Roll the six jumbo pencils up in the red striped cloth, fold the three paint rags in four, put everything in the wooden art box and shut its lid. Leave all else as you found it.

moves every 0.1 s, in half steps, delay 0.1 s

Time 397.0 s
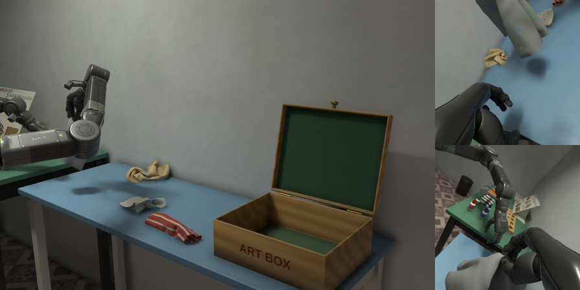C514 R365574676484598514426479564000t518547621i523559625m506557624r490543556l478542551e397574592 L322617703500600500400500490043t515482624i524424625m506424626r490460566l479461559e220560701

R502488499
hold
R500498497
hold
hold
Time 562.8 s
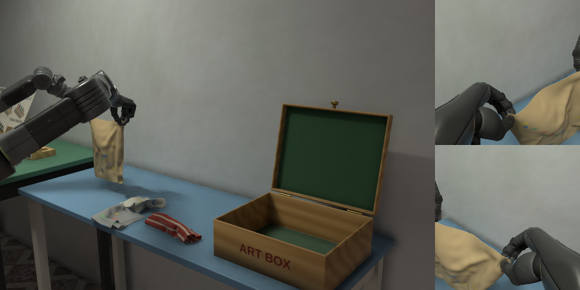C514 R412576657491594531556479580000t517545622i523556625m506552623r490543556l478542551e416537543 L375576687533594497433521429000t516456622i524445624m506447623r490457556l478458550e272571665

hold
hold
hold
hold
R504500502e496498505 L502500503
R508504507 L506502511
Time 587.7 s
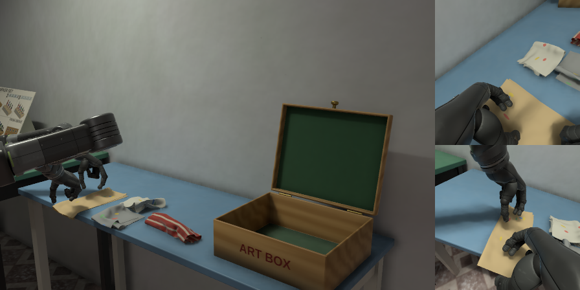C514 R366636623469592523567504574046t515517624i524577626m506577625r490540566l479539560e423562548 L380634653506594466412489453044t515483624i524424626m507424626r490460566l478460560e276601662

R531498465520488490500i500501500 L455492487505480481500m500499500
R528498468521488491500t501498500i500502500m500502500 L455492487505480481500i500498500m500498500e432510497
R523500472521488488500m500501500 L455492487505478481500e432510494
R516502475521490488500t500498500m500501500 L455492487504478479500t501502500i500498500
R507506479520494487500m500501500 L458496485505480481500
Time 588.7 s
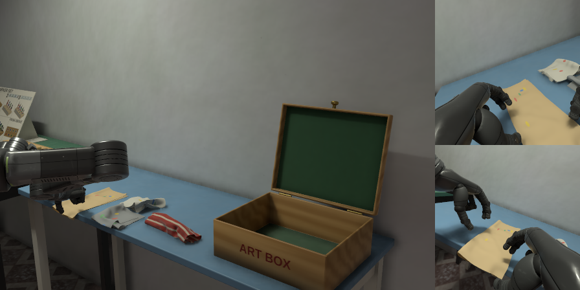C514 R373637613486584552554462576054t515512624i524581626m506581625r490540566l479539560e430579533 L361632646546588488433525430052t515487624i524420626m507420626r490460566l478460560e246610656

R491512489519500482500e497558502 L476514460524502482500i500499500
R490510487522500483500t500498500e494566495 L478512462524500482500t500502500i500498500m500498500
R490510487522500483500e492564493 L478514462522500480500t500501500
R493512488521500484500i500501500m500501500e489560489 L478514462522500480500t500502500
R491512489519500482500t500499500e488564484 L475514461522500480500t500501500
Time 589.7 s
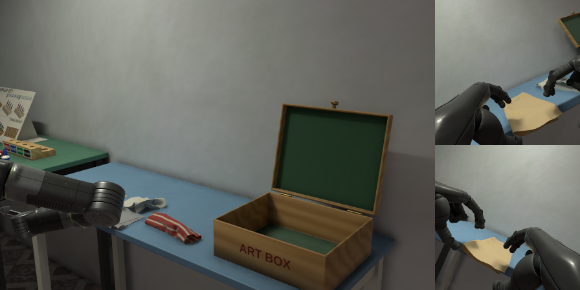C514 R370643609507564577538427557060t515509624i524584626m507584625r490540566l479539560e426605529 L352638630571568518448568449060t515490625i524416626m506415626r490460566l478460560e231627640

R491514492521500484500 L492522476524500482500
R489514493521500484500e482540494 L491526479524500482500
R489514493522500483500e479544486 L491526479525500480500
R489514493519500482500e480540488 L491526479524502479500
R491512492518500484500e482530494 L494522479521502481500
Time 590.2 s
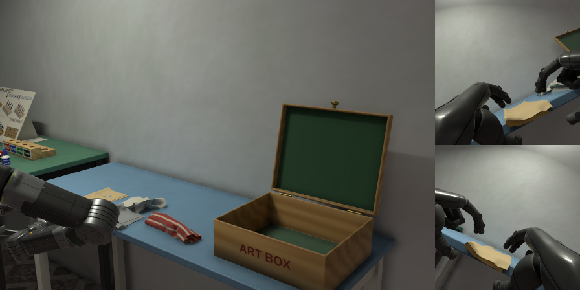C514 R367646608515547587526413542060t515509624i524584626m507584625r490540566l479539560e421616526 L349644625581550530461585464060t515491625i524416626m506415626r490460566l478460560e227634630

R492510493516500488500e485526494 L496520482518500484500
R495508496513500490500e487522490 L496514488514500489500
R496506498509500493500e489520489 L495510491511500491500
hold
R499500498 L500500497
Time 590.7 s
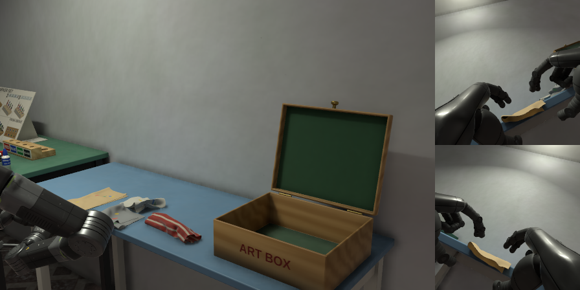C514 R366648607519534592517406531060t515509624i524584626m507584625r490540566l479539560e417623524 L348648621586535536472593477060t515491625i524416626m506415626r490460566l478460560e228637626

hold
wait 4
R501498502 L501500502
L502502503
hold
R500500500 L500498500
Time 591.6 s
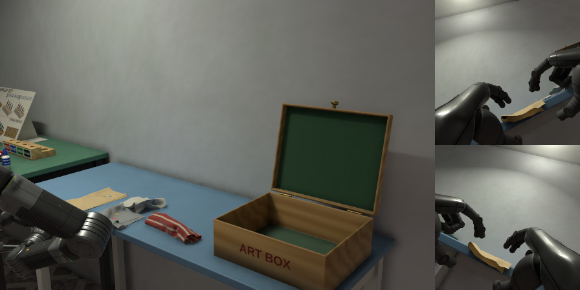C514 R366648607519533592516406531060t515509624i524584626m507584625r490540566l479539560e417623524 L348649621587534536472594478060t515491625i524416626m506415626r490460566l478460560e229637626

hold
hold
R502498506 L502498506
R504498515 L507498512
R508498524 L512498519
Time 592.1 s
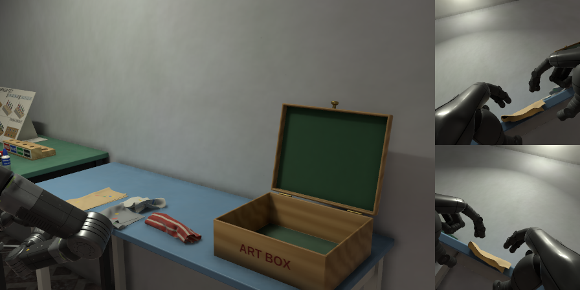C514 R366649607519533592516406531060t515509624i524584626m507584625r490540566l479539560e417623524 L348649621587534536472594478060t515491625i524416626m506415626r490460566l478460560e229637626

R511498530 L517498522
R515496532 L518496526502500499500
R517496532 L519496528
R519498528e507488515 L520496525
R521498527e507486515 L521496524
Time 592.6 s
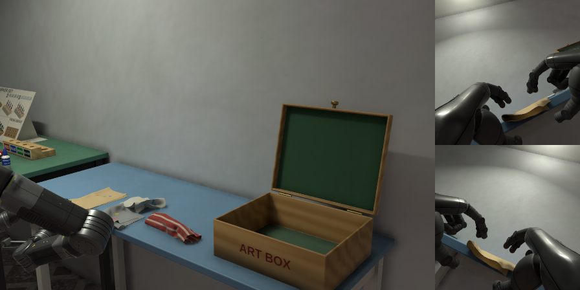C514 R369648614519533592516406531060t515509624i524584626m507584625r490540566l479539560e417622527 L352648627587533537473594479060t515491625i524416626m506415626r490460566l478460560e231637628

R521496524 L519496521
R519496521 L515498519
R514498515 L511498514
R509498511t500503500i499498500m500498500 L509498508t500497500i500502500m500503500
Rt500506500 L504496502i500501500m500502500
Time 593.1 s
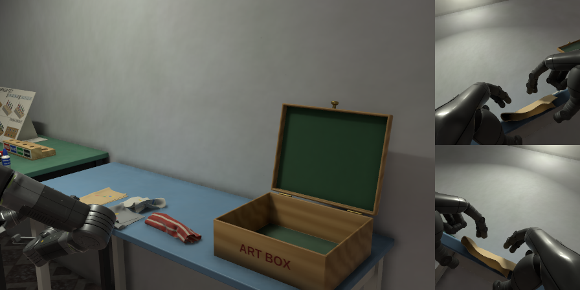C514 R374648621519533592516406531060t515509624i524584626m507584625r490540566l479539560e418619529 L357648633587533537473594479060t515490625i524416626m506415626r490460566l478460560e235638630

R500496500t500502500i500498500 L499496498t501491499i499504499m500505499r500500498l501500498
R499494496t500501500 L496492498t500497500i500504500m500504500r500501500l501500500
R498494494t500506500i500496500m500496500r500500499l500500499 L495492496t500497500i500502500m500503500r500501500
R495492494t500502500i500498500m500498500r500500501l500499500 L498492497t500491499i500506500m500506499r500500498l500500499
R495492494t500504500i500495500m500495500r500500501l500500501 L498492497t500496500i500505500m501504500r500499500l500501500e501496507
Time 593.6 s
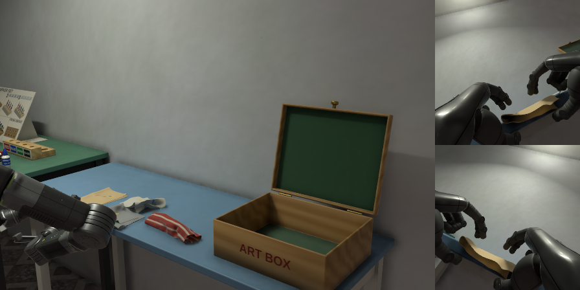C514 R374647621519533592516406531049t515516624i524580626m507580625r490540565l479539559e419619529 L357647633587533537473594479048t515484624i524420625m506421625r490460566l479461559e234637630

R495492494t500504500i500495500m500495500l500500501 L498492497t500498500i500505500m501504500
R498492494i500494500m500495500 L498492497t500498500i500501500m500501500r500500501l500500501
Rt500504500i500494500m500495500 L498494497t500490498i500504499m500505499r500500498l500499499
R498494497t500504500i500494500m500495500 L498494497t500497500i500505500m500504500r500500501l500500501
R496494495t500504500i500495500m500495500 L498494497t500498501m500504501r500500501l500500501
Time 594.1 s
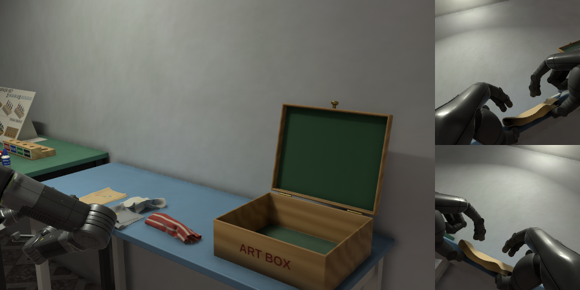C514 R373646620519533592516406531037t515521624i524572626m506573625r490540566l478539560e419619528 L356646633587533537473594479031t515474623i524427625m506428625r490460565l479461559e234637631

R496494495t500504500i500494500m500495500 Lt500500501i500503500m500504500
R498496494t500504500m500495500 L498496497t500498500i500505500m500505500
R496498495t500504500i500495500m500495500 L495496496i500501500m500501500
R496498495t500505500m500495500 Lt500492498i500504499m500503499r500500498l500500498
Rt500505500i500495500m500495500 L498498497t500497500i500504500m500504500r499500500l501500500
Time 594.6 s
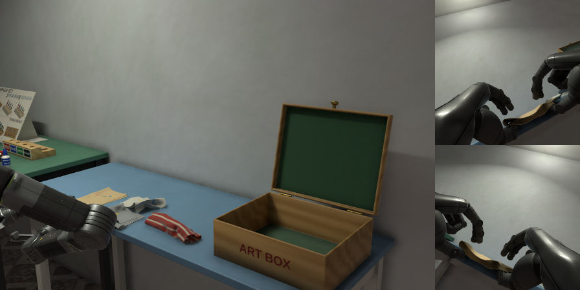C514 R373645619519533592516406531023t515527625i524564626m506565625r490540566l478539560e419619528 L356645632587533537473594479025t515473624i524433625m506433625r490460566l478461560e233636631

R499498496t500505500m500495500 L498498497t500498501r500500501
R499498496t500505500i500495500m500495500 L498500497t500498502i500505501m500504501r500500501l500500501
R498500494t500505500m500496500 L498500497t500497500m500505500
R496502495t500505500i500495500m500495500 L496502495t500495500i500505500m500505500
R498504497t500505500i500493500m500495500 L496504495t500494500i500506500m500505500
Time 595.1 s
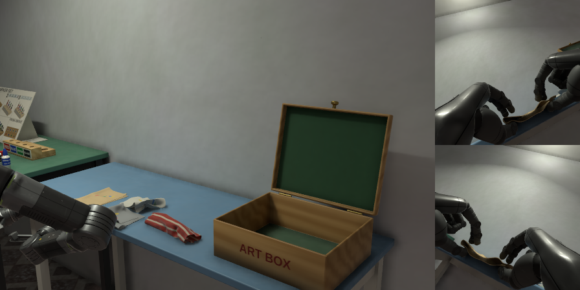C514 R372645618519533592516406531010t515534625i524558626m506558625r490540566l478539560e419619527 L355645632587533537473594479014t515468625i524439626m506439625r490460566l478461560e233636631

R499504498t499505500i500493500m500494500 L498504497i500506500m500505500
R499502498t499505500i500492499m500494500 Lt500495500i500506500m500505500
Rt500506500i499494498m500494500 Lt500494500i500507500m500506500
Rt500508499m500494499 Lt499494500i500507499m500506500
Rt501510497i498496499m499495497r500500499l500500499 Lt499492499i500507498m500506499
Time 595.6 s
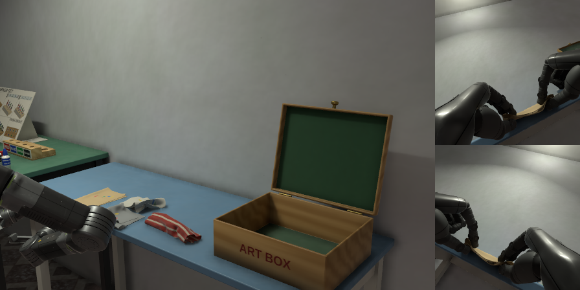C514 R372646618519533592516406530000t515537626i525550626m507552627r490540566l478539560e419620527 L355646631587533537473594479001t516462625i524447626m507446626r490460566l478461560e233637631

Rt502518494i497491497m498491495r500500497l501500497 Lt500490497i498506498m499505498
Rt503526489i496487494m498487492 Lt501481493i497509497m499509495r500500497l501500498
Rt503526489r500500497l501501497 Lt502473489i495512495m498513493
Rr500500497l501500497 Lt503472489i495513495m498513493r500500497l501500497
Ri495488495r500500497l501500498 Lr500500497l501500497
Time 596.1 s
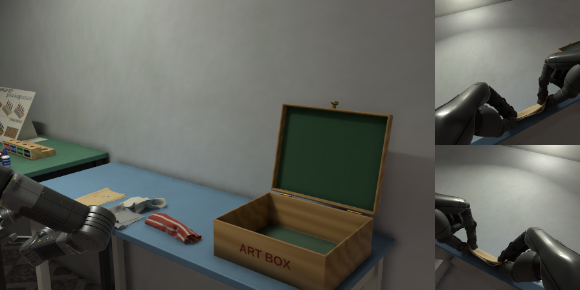C514 R372646618519533592516406530000t514539625i525549625m505551626r490540563l479539557e419620527 L355646631587533537473594479000t515462626i524450626m506448626r490460564l479461558e233637631

Rr500500497l500500498 Lr500500497
Rr500501497l500500498 Lr500500497l500500498
Rl500500498 Lr500500497l500500498
R502496499497500502500r500501497l500501498 L500496503497500502500l500500498
R503490500492500506500e508486501 L500490503494500505500r500499497l500499498
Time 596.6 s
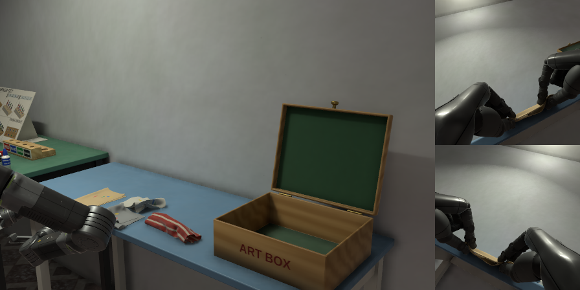C514 R372646618519533592516406530000t514539625i525549625m505551626r490541559l479539553e419620527 L355646631587533536473594479000t513462626i521450625m502451625r490460560l479461554e233637631

R504482502487500510500r500501498l500501499e512478499 L501482504489498509500l500499498
R502476503484500512500l500501499e515476496 L502476503484498512500
R503472500484500515500r500501499e515476493 L502474503481500515500r499499499l500499499
R503470500484500515500r499501499l500501499e515474493 L501472502481500515500
R503470500483500514500 L501472502483500514500r500498499l500499499
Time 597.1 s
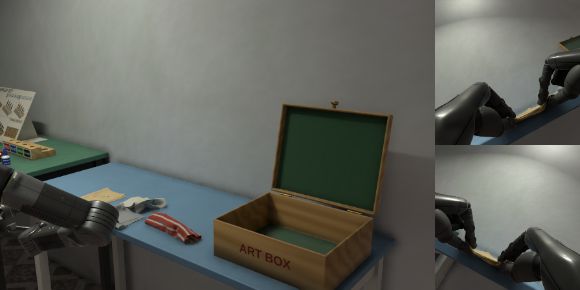C514 R372642618515546588525412541000t514539625i525549625m505551626r490542556l478541551e422614526 L356642632583546532465588467000t513461626i521450625m502451625r490459557l478459552e232635632

R503472500483500514500 L501474502484500515500
R503474500481500515500 L501476502482500516500
R501476502482500516500 L501476502482500516500
R501476502484500515500 L500476503483500514500
R503478500483500514500e512470503 L500476503483500514500
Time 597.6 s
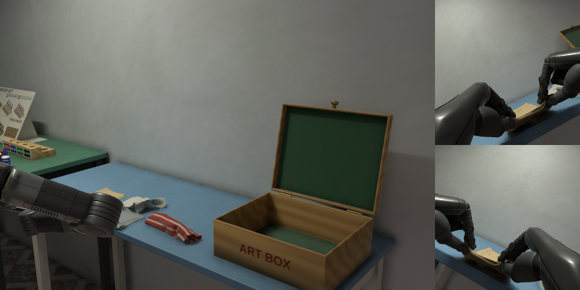C514 R373637618509560579536424554000t514540625i525549625m505551626r489543556l478542551e425609525 L356637632576560524454576455000t513461626i521450625m502451625r490457556l478459551e234631638

R502478499483500514500e512466506 L501476502484500515500
R500478500481500515500 L501478502482500516500t504473489
R500478500484500515500 L498480501482500516500
R500478500483500514500 L498478501483500514500
R503478500483500514500 L500478500484500515500
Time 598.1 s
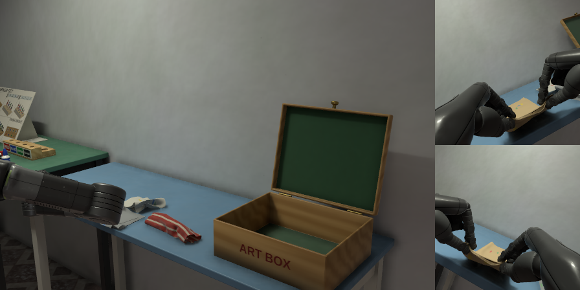C514 R373633619500572569544438564000t514540625i525549625m505551626r489543556l478542551e427601527 L356633632568572513445562444000t513461626i521450625m502451625r490457556l478459551e238625644

R503478500481500515500 L501478502484500515500
R502480499482500516500e511460504 L500478500482500516500
R500478497484500515500 L500478500481498515500e525472529
R499478496483500514500 L499478498483500514500
R498478497483500514500 L496480498484500515500
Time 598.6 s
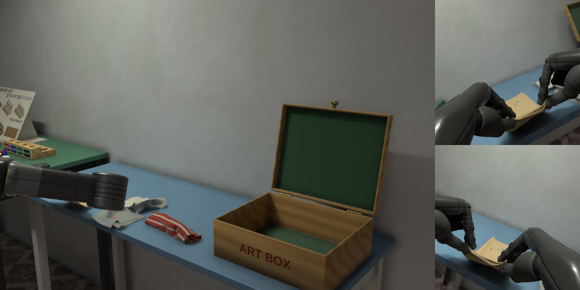C514 R373629618491580559551453572000t514540625i525549625m505551626r489543556l478542551e429594528 L356629632559580503439547436000t513461626i521450625m502451625r490457556l478459551e243621650

R498480497481500515500 L496480498482500516500
R498478497481500515500 L498478497482500516500
R499478496483500514500 L498478497483500514500
R499480496483500514500 L496480495483500514500
R499480496483500514500 L496480495481500515500
